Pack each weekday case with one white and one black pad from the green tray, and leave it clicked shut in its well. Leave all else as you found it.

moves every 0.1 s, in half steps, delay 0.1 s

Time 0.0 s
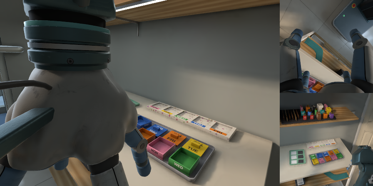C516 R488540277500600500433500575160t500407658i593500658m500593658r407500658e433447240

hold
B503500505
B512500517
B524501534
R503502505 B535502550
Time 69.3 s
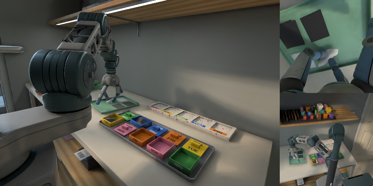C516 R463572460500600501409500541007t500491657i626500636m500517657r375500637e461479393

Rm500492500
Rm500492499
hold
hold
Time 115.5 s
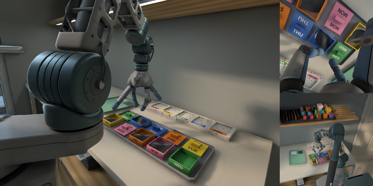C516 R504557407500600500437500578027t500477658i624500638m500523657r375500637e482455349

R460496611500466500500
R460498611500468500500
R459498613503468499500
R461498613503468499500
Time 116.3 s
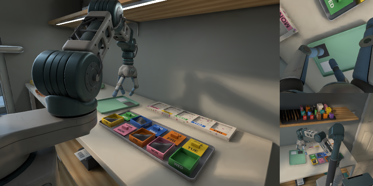C516 R487557455499600499408500540027t500477658i624500638m500523657r375500637e473475386

R463516606503470499500
R471520589503474499500
R476520566503480499500
R488512536
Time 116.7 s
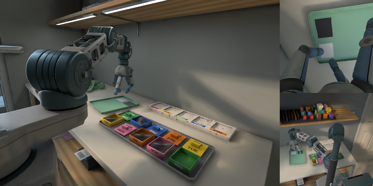C516 R479561474500600499402500520027t500477658i624500638m500523657r375500637e465493403

hold
R502498501502500501500
hold
hold
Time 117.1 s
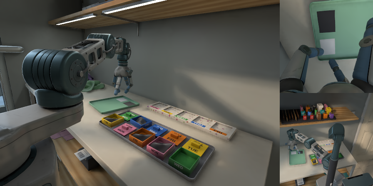C516 R479561475500600500402500520027t500477658i624500638m500523657r375500637e465495404

R499516496t500494500m500506500
R501532490t500486500m500514500
R502540488
R501540490501500498500
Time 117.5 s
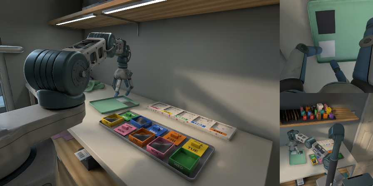C516 R480568473500600500402500520052t500464658i624500638m500535657r375500637e466494403

R498534493
R499526497
R501514498
hold
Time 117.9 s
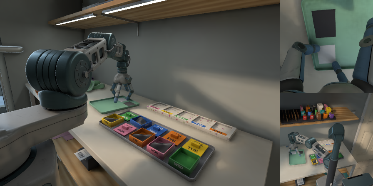C516 R479572472500600501402500520055t500463658i624500638m500537657r375500637e466494402

hold
R500504500t500508500i502500497m500491500r498500498
hold
Ri502500498
hold
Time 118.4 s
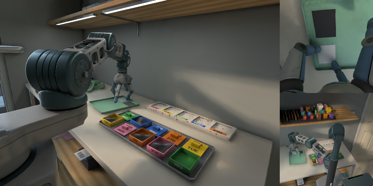C516 R479572472501600501402500520041t500470658i624500637m500530657r374500636e466494402

hold
hold
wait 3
Rt500510502m500493501
hold
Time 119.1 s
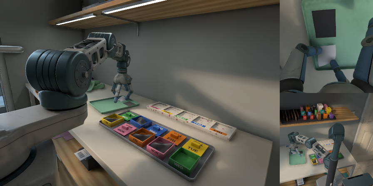C516 R479572472501600501402500520034t500474658i627500635m500527657r374500636e466494402

Rt500512501m500493501
Rt500511500m500493500
Rt500511500m500493500
Rt500511497m500493500
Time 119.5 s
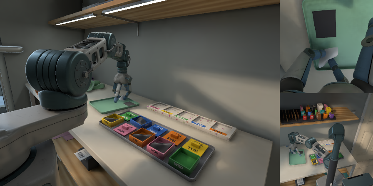C516 R480572472501600501402501520009t500490659i627500635m500518658r374500636e466494402

Rt500504498m500491499
Rt500500498m500492498
Rt500498499
hold
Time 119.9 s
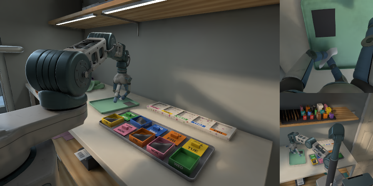C516 R479572472500600501402500519001t500492657i627500635m500511657r374500636e466494402

hold
hold
R504470495498504499500
R507438485498508499500
R519428454500518500500
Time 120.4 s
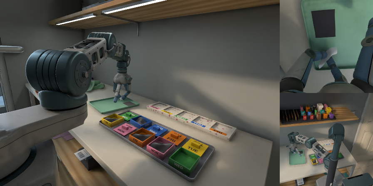C516 R480568472501600500402501521001t500491657i627500636m500510657r374500636e466491401

R537444419500526500500e539420424
R548466398499530502500e547420408
R550486390499530502500e544428405
R549496388499530502500
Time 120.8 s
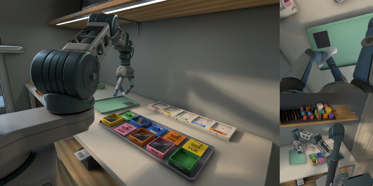C516 R489558452501600501409500542001t500491657i627500636m500510657r373500636e474474383

R550498384499530502500
R552498386497530501500
R549498388497530501500
R549498388498530499500
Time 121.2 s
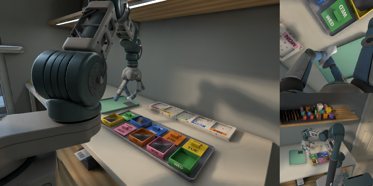C516 R499558428500600501420500561001t500491657i627500636m500510657r373500636e481463364

R552496386498532499500
R552496386499530502500
R549498388499530502500
R549498388497530501500
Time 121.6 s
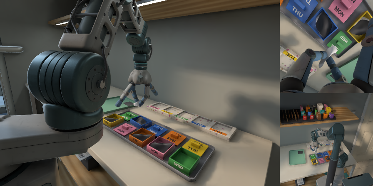C516 R509557407500600501434499575001t500491657i627500636m500510657r373500636e485456346

R551498388498530499500
R551498388498530499500
R552496386500530500500
R551496388499530502500
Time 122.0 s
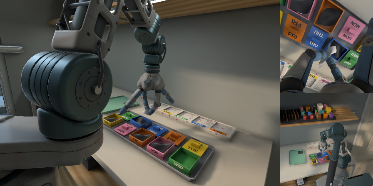C516 R519557383501600501452500588001t500491657i627500636m500510657r373500636e487452329

R551498388497530501500
R549502388498530499500
R549504390500530500500
R548512391500530500500e514502444
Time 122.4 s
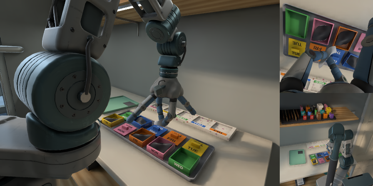C516 R530557359500600501473500596001t500491657i627500636m500510657r373500636e488450316

R546520397498528499500
R539524414498524499500
R529524438500520500500
R516516465
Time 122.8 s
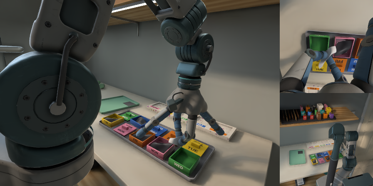C516 R539562338500600501494499600001t500491657i627500636m500510657r373500636e491451308

hold
R500500500498500499500
hold
hold
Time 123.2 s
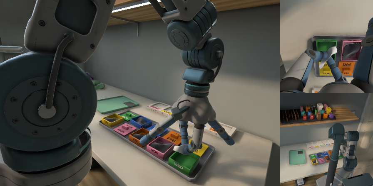C516 R540562336500600500495500600001t500491657i627500636m500510657r373500636e492451307

R499516497
R497534497
R497540497
R499534497
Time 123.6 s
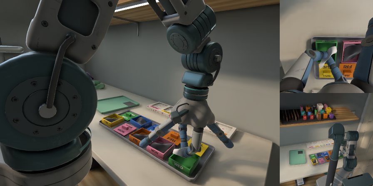C516 R540568336500600500495500600001t500491657i627500636m500510657r373500636e495453309

R498520499
R500506500
hold
hold
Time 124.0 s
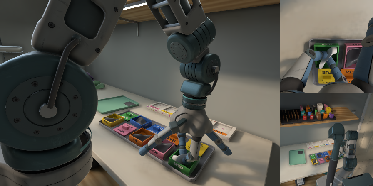C516 R540570336500600500495500600001t500491657i627500636m500510657r373500636e496454310

Rt500490501m500507500
Rt500488500
Rt500487500m500507500
Rm500508500
Rm500508500
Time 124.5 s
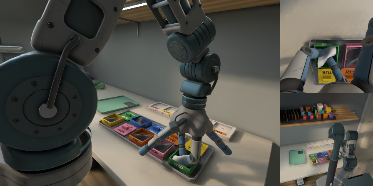C516 R540570336500600500495500600020t500478657i627500636m500517657r373500636e496453310

hold
hold
hold
hold
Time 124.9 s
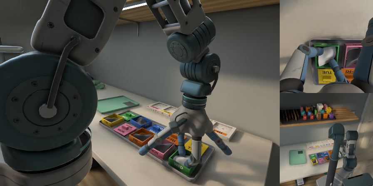C516 R540570336500600500495500600029t500476657i627500636m500524657r373500636e496453310

R498468506500498500500t500502499i497500503m500496499r503500503
R492440518500492500500t500508496i494500505m500487494r506500506
R481438553500482500500t500503499i497500503m500496498r503500502
R470458585500472500500t500506498i495500504m500491496r504500503
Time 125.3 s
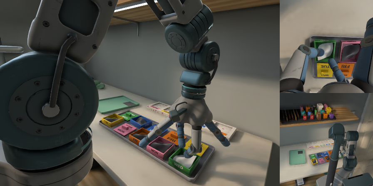C516 R538561340500600500489500599016t500481655i622500639m500516654r377500639e491451309

R463478608500466500500t500494503i502500499m500507504r499500498
R457490612500466500500t500500501i500500501m500499500r501500500
R457496612499468502500t500496502i503500498m500507503r497500498
R459498613499468502500m500505502r499500500
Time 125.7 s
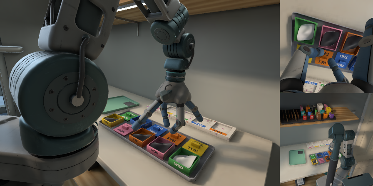C516 R528558366500600500463500593022t500479657i623500639m500519656r377500639e489451320

R459498613500466500500r498500499
R459498613502466501500
R459498613502468501500
R460498611500468500500
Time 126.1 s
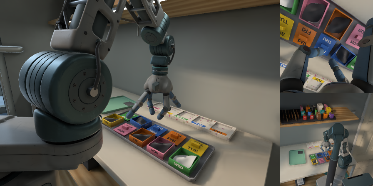C516 R521557387500600500444500583026t500477657i624500638m500523657r376500638e488454336

R459498613501468498500
R457498612502468501500
R460496611502468501500e493532573
R460496611500466500500
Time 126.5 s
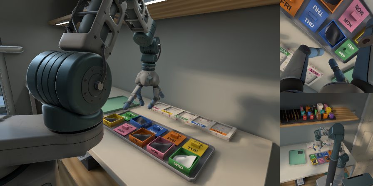C516 R511557414500600499424500564026t500477657i624500638m500523657r376500638e486459352

R459498613501466498500
R458500615503468499500
R459500613502468501500
R460502611502468501500
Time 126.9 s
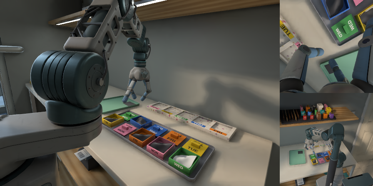C516 R503556435500600499411500547026t500477657i624500638m500523657r376500638e483468371

R460512609503468499500
R462518603503470499500
R468520584503474499500
R477520564501480498500
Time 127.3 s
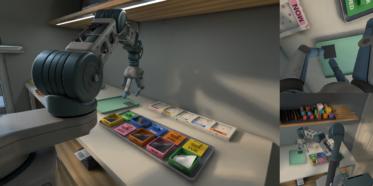C516 R495560457500600500403500526026t500477657i624500638m500523657r376500638e477480388

R488512536
R496504513502498501500
R500498500502500501500
R503498499
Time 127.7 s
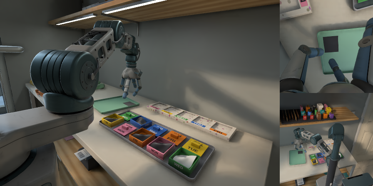C516 R493561461500600500402500521026t500477657i624500638m500523657r376500638e476484392

hold
R501504498t500493500m500506500
R498516487t500485500m500514500
R495530477500498500500t500487500
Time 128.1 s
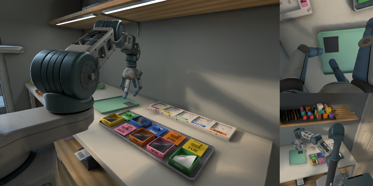C516 R493563460500600500402500521039t500470657i624500638m500528657r376500638e476484392

R493538475
R495538477500498500500
R497534484500498500500
R497528491
